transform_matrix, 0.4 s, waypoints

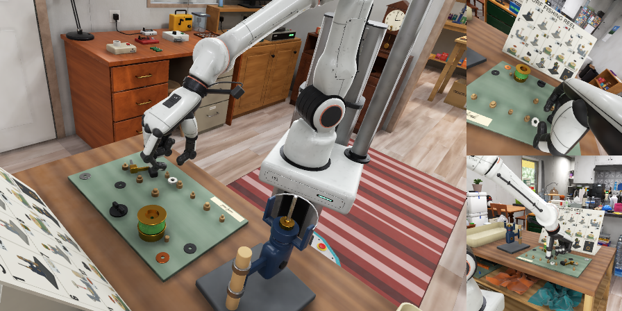R 462 -267 49, 5 10 -99, 91 -42 0, 14, tips 25 41 154, 25 92 157, 9 62 105, -14 57 94, -30 55 85. Base. Camera 1015 96 520, -79 -30 -53, -43 89 15
matrix: 0.413 0.909 0.045 0.462 0.904 -0.416 0.095 -0.267 0.106 0.001 -0.994 0.049; gripper: 0.014; thumb: 0.025 0.041 0.154; index: 0.025 0.092 0.157; middle: 0.009 0.062 0.105; ring: -0.014 0.057 0.094; little: -0.030 0.055 0.085
base: 0.000 0.000 0.000

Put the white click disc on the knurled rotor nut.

matrix: 0.412 0.909 0.056 0.464 0.904 -0.416 0.096 -0.261 0.111 0.010 -0.994 0.005; index: 0.024 0.092 0.157; ring: -0.014 0.058 0.094
